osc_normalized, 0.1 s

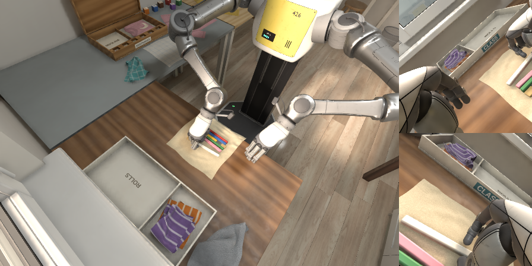R 702 7 8, 0 0 -100, 100 2 0, 10, tips 17 31 121, 19 68 123, 7 48 69, -11 45 62. L 624 225 103, 9 -2 -100, -97 21 -9, 60, tips 12 -12 134, 25 -88 135, 6 -89 135, -12 -90 131. Base. Camera 1082 261 774, -46 -31 -83, -63 77 6

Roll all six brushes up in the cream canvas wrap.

[0.000, 0.002, 0.006, 0.000, 0.000, 0.000, 0.80, 0.000, 0.000, 0.000, 0.000, 0.000, 0.000, 0.000, 0.000, 0.000, 0.000, 0.000, 0.000, 0.000, 0.000, 0.000, 0.000, 0.000, 0.000, -0.14, 0.000, 0.000, 0.000, 0.000, 0.000, 0.000, 0.000, 0.000, 0.000, 0.000, 0.000, 0.000, 0.000, 0.000, 0.000]
